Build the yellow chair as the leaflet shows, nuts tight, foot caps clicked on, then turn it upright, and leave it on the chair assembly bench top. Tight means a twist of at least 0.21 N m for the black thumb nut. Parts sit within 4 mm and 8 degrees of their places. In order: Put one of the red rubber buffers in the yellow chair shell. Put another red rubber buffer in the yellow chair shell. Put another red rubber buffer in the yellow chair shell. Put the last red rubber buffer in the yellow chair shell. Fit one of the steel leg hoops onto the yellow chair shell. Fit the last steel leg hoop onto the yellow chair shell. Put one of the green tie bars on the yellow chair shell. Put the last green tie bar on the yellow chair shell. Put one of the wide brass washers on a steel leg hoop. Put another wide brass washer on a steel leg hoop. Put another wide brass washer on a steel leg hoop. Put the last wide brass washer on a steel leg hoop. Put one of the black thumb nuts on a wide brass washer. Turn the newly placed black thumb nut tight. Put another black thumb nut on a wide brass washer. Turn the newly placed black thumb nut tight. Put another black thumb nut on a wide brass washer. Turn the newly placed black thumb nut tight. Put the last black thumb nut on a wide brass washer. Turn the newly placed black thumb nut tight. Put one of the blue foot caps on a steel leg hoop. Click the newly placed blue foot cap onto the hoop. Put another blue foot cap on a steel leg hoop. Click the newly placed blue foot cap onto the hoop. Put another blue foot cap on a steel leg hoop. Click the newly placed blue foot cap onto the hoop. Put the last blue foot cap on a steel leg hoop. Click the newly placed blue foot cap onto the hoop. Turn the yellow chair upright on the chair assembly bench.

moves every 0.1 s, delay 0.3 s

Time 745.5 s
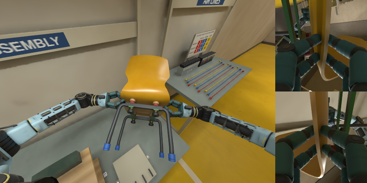C544 R539608328402498520480525405000t519489630i519505630m481507630r481491630e617572253 L478599334600504502499471596001t518511630i519494630m481492631r481509630e385581268

R496507499526500497500 L495513492525499496500e505513494
R496508499526500496500e493509506 L495514493526499495500e507515495
R496508499526501497500e493509506 L496514493526499495500
R496508499526501497500 L496515494526499495500
R496508499526501497500 L496515493526499495500
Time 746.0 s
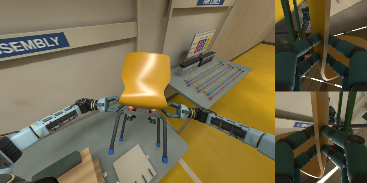C544 R538611328402496519482557420000t519490630i519506630m481507630r481491630e615576254 L476604332600497502497439579001t518510629i519493630m481492631r481509630e386585265

R496508499526501497500i500467475m500464471 L496516494526499495500m500536475
R496509498526500497500 L496516494526499495500
R496509499526500497500 L496517495526499495500
R496510498526500497500 L496517496526499495500
R496509499526501497500 L496517497525500495500
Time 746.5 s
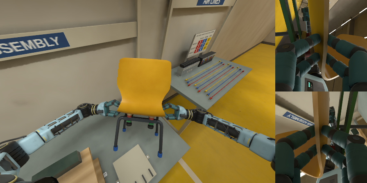C544 R536616329402495518486583446000t519490630i519506630m481507630r481491630e613580256 L475611330600491500492415553001t518510629i519493631m481492631r481509630e389591263

R496509499525501498500t500526483i500465474r500537471 L497516497525500495500t500475484i500532479
R496508499523500498500 L497515497523500496500
R496507498521500498500 L497513497521500496500
R497505498518500498500 L498511498518500496500
R498504498515500499500 L499508498515500496500
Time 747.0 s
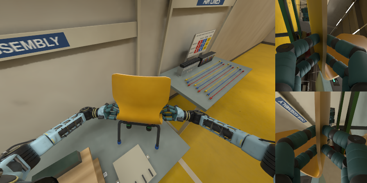C544 R535620329401495516491597478000t519491630i519507630m481507630r481491630e610585256 L473619329599486497487403521001t518509629i519492631m481492631r481509630e395598263

R498502498511500500500 L499505498511500497500
R499502498508500500500 L500504498508500498500
R499507498505500500500e494504505 L500508498
R499513498e491507506 L500513498503500498500
R499519498e487510510 L500519498
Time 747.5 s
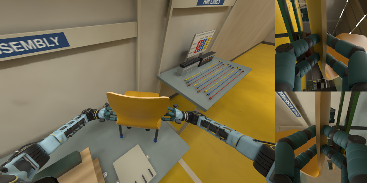C544 R534623329401494514495600501000t519491630i519508630m481507630r481491630e608588257 L472624329598484493484401498001t518508629i519491631m481492631r481510630e400601264

R500523498 L500522498
R500522498 L501522498
R500520498 L501520497
R500516497 L501515497
R500512497 L501511497
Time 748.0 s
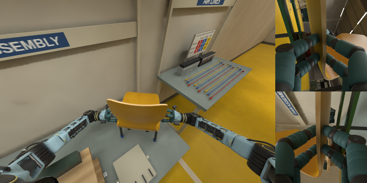C544 R534629329401494514495600504000t519491630i519508630m481507630r481491630e605590259 L471630329598483493483402494001t518508629i519491631m481492631r481510630e404603266

R499508497 L500507498
R499505498 L500505498501501498500
R499502499501500501500 Li500534478m500536474r500461464
L500502499
L500502499500500499500
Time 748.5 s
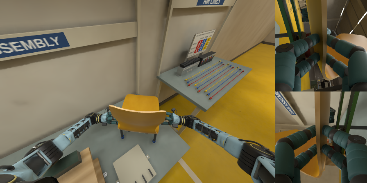C544 R534637329401494514495600505000t519491630i519507630m481507630r481491630e600594261 L472637329598483493483402493001t518509629i519492631m481492631r481509630e409605269

Rt500526485
hold
hold
R500501499t500514493i500480489m500480488r500522488 L499502499t500487493i500518491m500520489r500476485
R500500499t500501500i500499500m500499500r500501500 L499500499t500499500i500499500m500499500r500499500
R500500499500500501500t500498500i500502500m500502500r500498500 Lt500502500i500498500m500498500r500502500
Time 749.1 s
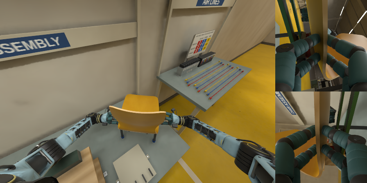C543 R534637330401494514495600505000t519491630i519507630m481506630r481490630e599594262 L472638330598483492482402493001t518509629i519492630m481493630r481510630e410605271

R500499499t500497500i500504500m500504500r500497500 Lt500503500i500495500m500495500r500503500
Rt500491499i500512500m500512500r500491499 Lt500508500i500489500m500488500r500508500
Rt500490499i500513500m500513500r500490499 Lt500510500i500488500m500488500r500509499
Rt500493500i500509500m500509500r500494500 Lt500506500i500492500r500506500
Rt500498501m500504501 Lt500502500m500496500r500502500
L500499499t500500501
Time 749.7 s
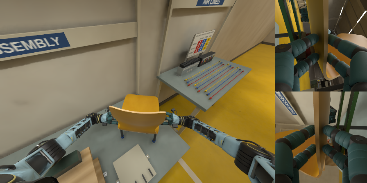C544 R534637330401493514494600505011t519485631i519512630m481512630r481485631e599594262 L472638330598482492482402493012t518515630i519487630m481487630r481516631e410605271

Ri500500501 Li500500501
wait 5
L499499499
hold
hold
R508499498 L491499500
R516497496 L483498501
R526496495 L474496502
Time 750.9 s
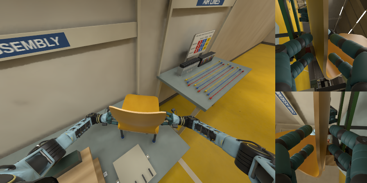C544 R534637330401493514494600505026t519479631i519521631m481521631r481479631e599594262 L471638330598482492481402493026t518521631i519479631m481479631r481521631e410605271

R530492494 L470492503
R532483495 L469482503
R530471495 L470471503
R525460496 L475460502
R521452495 L478453501
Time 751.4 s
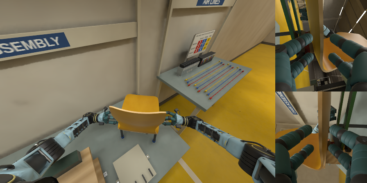C544 R539636329401493514494600505026t519479631i519521631m481521631r481479631e602593260 L466637331598482492481402493026t518521631i519479631m481479631r481521631e409604271

R519449496e526471487 L481449501
R517449496 L482448501e471479489
R515455497 L485454501
R512464497 L488463500
R508476498 L493476499
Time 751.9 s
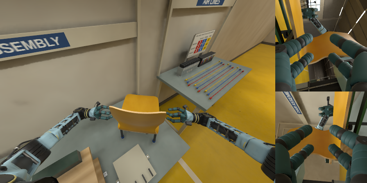C544 R550622327401493515494600505026t519479631i519521631m481521631r481479631e612585254 L455623332598483492482402493026t518521631i519479631m481479631r481521631e398598268

hold
L499495499
hold
hold
hold
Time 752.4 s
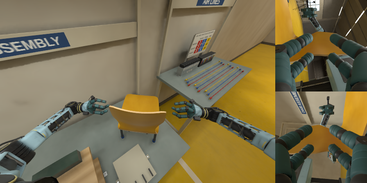C544 R555608327401493514494600505026t519479631i519521631m481521631r481479631e617577251 L450609333598482492482402493026t518521631i519479631m481479631r481521631e391592265

hold
hold
hold
hold
hold
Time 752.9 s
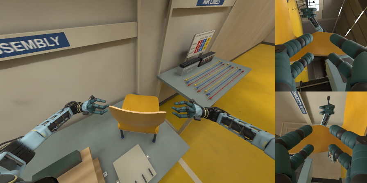C544 R555608327401493514494600505026t519479631i519521631m481521631r481479631e617577251 L450609333598482492481402493026t518521631i519479631m481479631r481521631e391592265

hold
hold
hold
hold
hold
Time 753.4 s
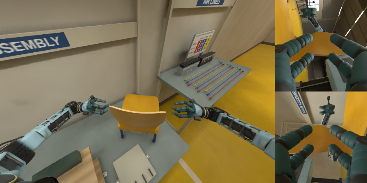C544 R555608327401493514494600505026t519479631i519521631m481521631r481479631e617577251 L450609333598482492481402493026t518521631i519479631m481479631r481521631e391592265

done
